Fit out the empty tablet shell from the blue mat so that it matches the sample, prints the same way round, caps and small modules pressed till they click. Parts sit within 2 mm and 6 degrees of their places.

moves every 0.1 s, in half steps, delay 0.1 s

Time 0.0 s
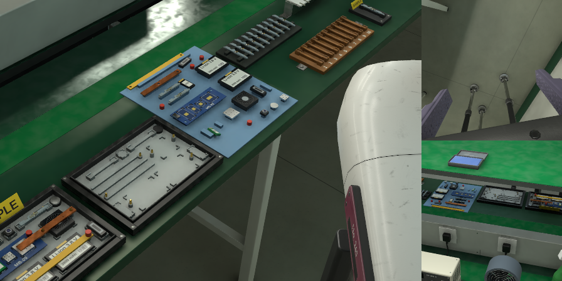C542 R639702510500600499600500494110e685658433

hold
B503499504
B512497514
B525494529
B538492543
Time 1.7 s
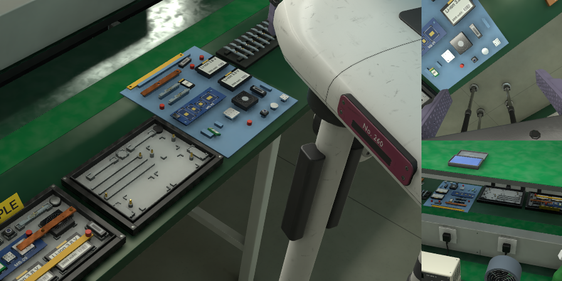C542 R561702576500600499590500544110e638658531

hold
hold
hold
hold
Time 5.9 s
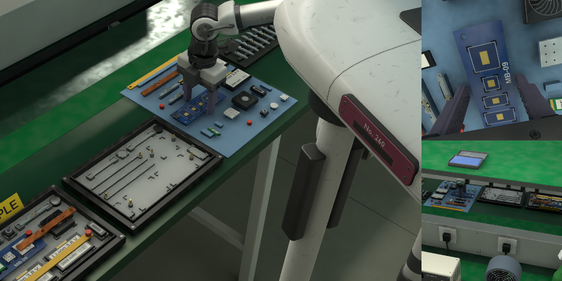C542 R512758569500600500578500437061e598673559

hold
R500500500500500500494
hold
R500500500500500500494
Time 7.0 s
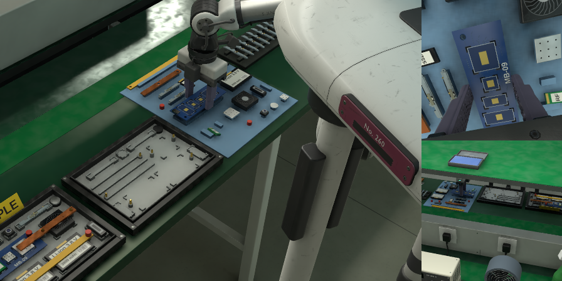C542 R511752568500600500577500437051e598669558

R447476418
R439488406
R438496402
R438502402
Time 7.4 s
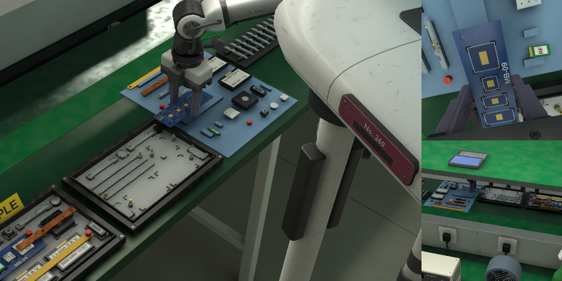C542 R500747550501600500578500437051e585667560

R436504403
R436506403
R438508402
R440510404e407518495
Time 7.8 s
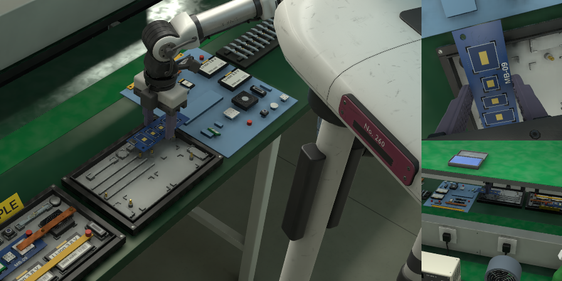C542 R487748530501600500577500437051e566667561

R441510408
R447510420
R459510432
R472506456
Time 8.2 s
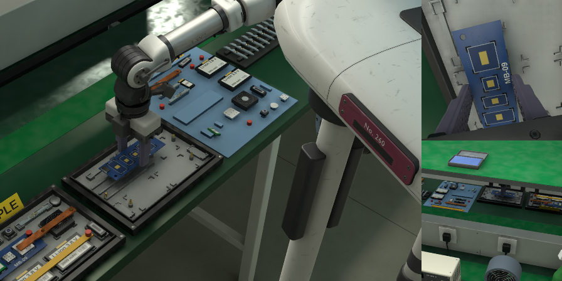C542 R475751511501600500578500437051e548671558

R488504481
hold
R502500500
hold
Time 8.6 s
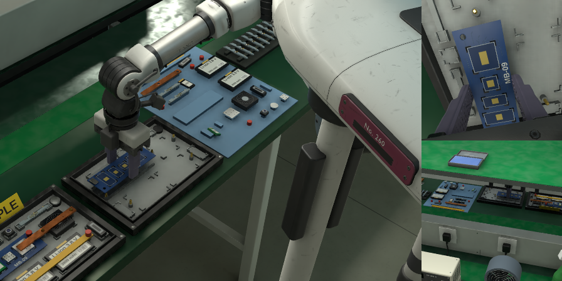C542 R473751507501600500577500437051e545671558

R502502500
R504508501
R504512501
R502514500
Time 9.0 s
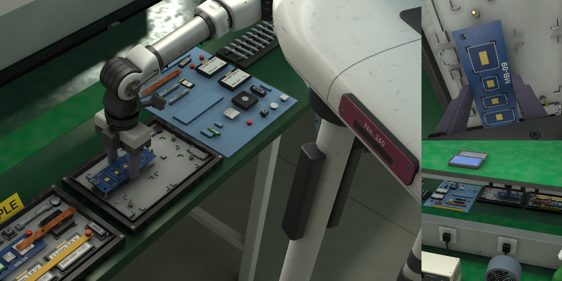C542 R473752507501600500578500437051e545672558

R500512500500500502500
R500512500
R500512500
R500512500
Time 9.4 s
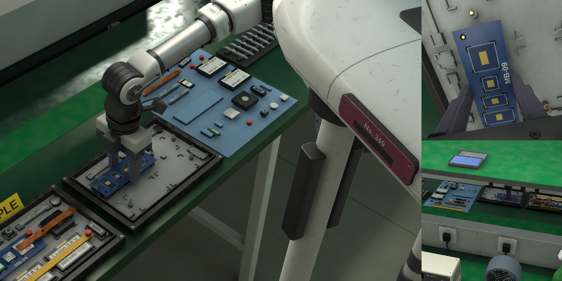C542 R473755507500600500578500437051e546673558

R500510502
hold
hold
R500500500
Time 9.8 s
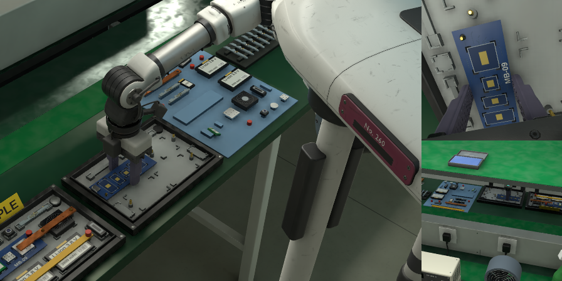C542 R473757507500600500578500437051e545674558

hold
R500500500500500500510
R500500500500500500509
hold
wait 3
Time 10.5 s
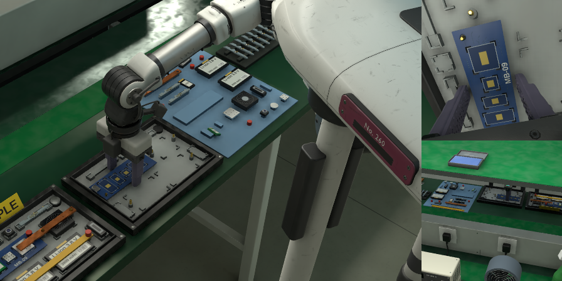C542 R473757507500600500578500437060e545674558

R500490500
R500472500
R510458512
R526458534
R541468559
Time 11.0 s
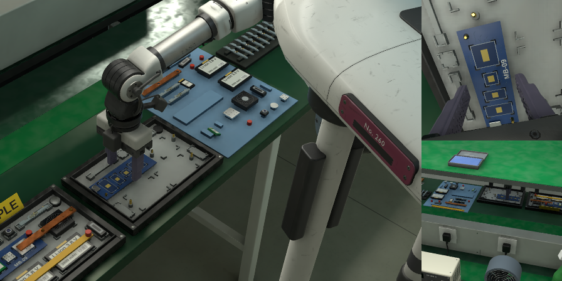C542 R475750509500600500578500437060e550670559

R555478581
R563488590
R564494595
R563498592500500498500
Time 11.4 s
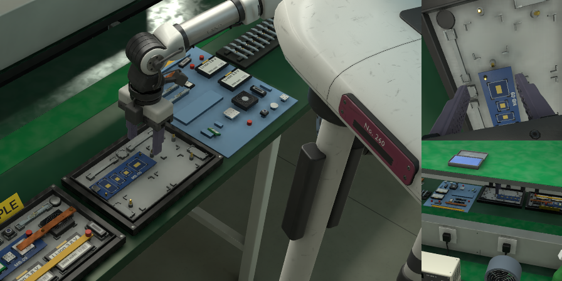C542 R486746526499600500578500437060e571667561

R563500592
R565500593
R564502595
R565504593
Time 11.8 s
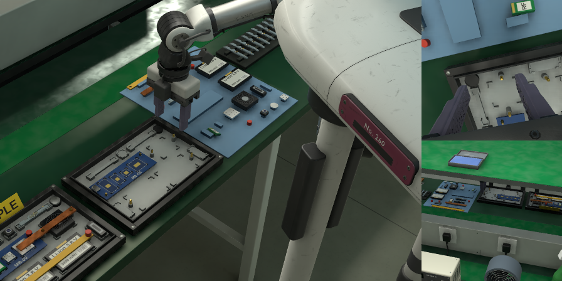C542 R500746546500600500578500437060e589666560

R563504592
R563504592
R562506594
R564506595
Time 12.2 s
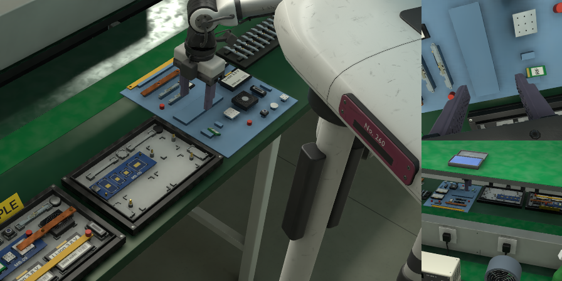C542 R513747566500600499578500437060e602667556

R565506593
R563506590
R560508588
R553508578
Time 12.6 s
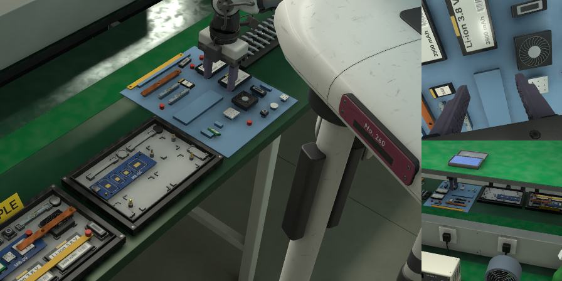C542 R526749585500600499578500437060e610669554

R544508564
R528504542
R512502521
hold
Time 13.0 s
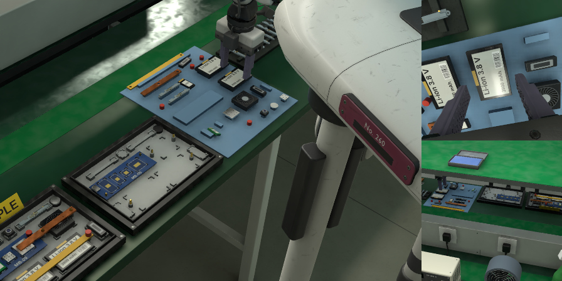C542 R534750597500600499578500437060e611671553

R500500500502500500500
hold
hold
R500514500
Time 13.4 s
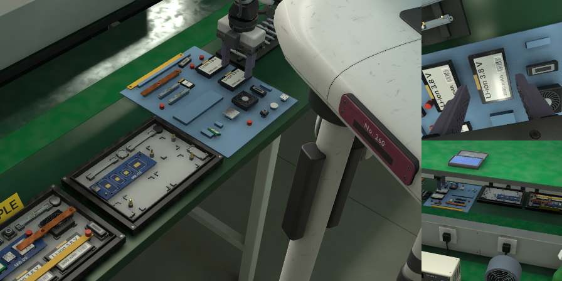C542 R534750597500600500578500437060e612671553

R500528498
R500530498
R500522500
R500516500
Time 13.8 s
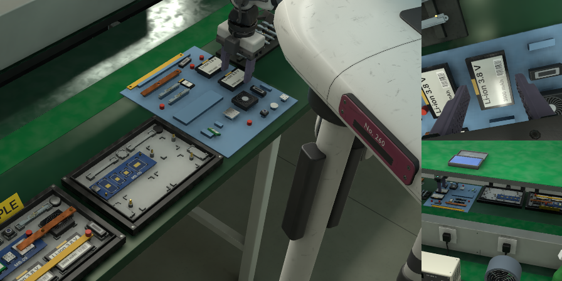C542 R534755597500600500578500437060e611674554

R500510500
hold
hold
R500500500
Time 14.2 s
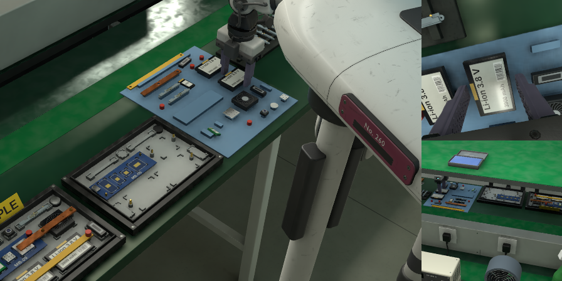C542 R534757597500600500578500437060e611674554

hold
R500500500500500500493
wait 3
R500500500500500500493
hold
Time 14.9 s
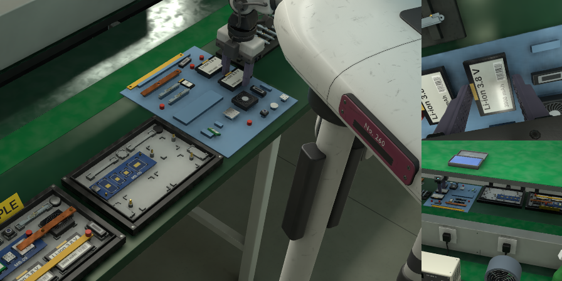C542 R534757597500600500578500437050e611674554

R500500500500500500493
hold
R500498500
R500484500
R497466495
R487458473
R474460446
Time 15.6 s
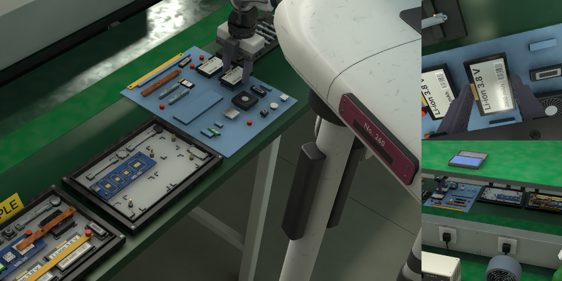C542 R534752596500600500578501437049e612671553

R461470421
R452480405
R450490396e485492505
R450496394
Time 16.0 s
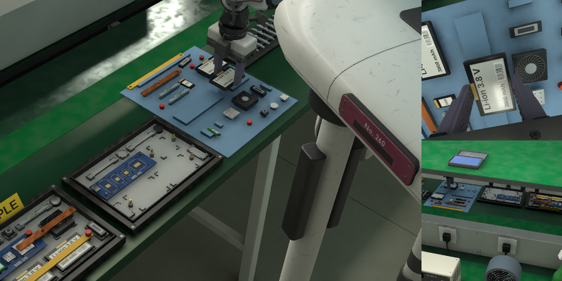C542 R525746579500600501577501437049e610667553

R448498394498500500500
R448500396
R448502396
R450502396
